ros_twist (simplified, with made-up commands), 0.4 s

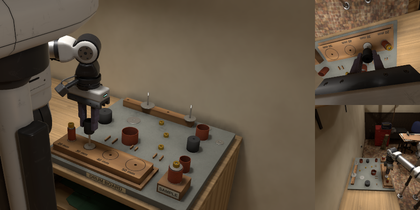R 533 57 932, 0 0 -100, 2 100 0, 29. Base. Camera -163 -486 1455, 80 38 -46, 46 -89 7

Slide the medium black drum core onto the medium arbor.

twist: {linear: {x: 0.002, y: 0.000, z: -0.024}, angular: {x: 0.00, y: 0.00, z: 0.00}}
gripper: {position: 0.025}
cmd_vel: {linear: {x: 0.000, y: 0.000}, angular: {z: 0.000}}
